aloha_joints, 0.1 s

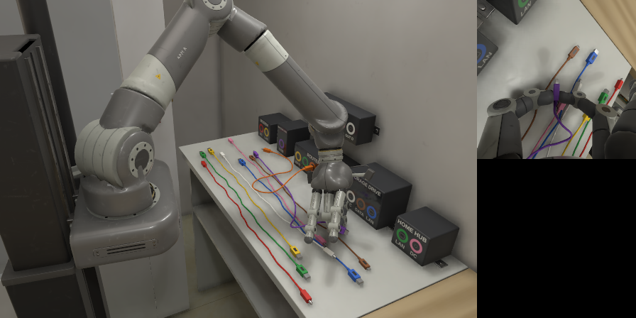R joints -49 49 -47 109 0 47 125, 560 -19 35, -2 -45 -89, -70 -63 33, 4, tips 0 -16 157, 30 126 155, 0 11 159, -30 119 162. Torso joints 703. Camera 123 -699 648, 22 85 -47, 97 -25 0
[-0.849, 0.859, -0.818, 1.907, 0.000, 0.816, 2.174, 0.03, 0.000, -0.016, 0.157, 0.030, 0.126, 0.155, 0.000, 0.011, 0.159, -0.030, 0.119, 0.162, 0.703]

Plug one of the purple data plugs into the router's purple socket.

[-0.883, 0.844, -0.789, 1.921, -0.069, 0.735, 2.121, 0.00, 0.000, -0.005, 0.150, 0.030, 0.126, 0.155, 0.000, -0.006, 0.148, -0.030, 0.123, 0.158, 0.703]
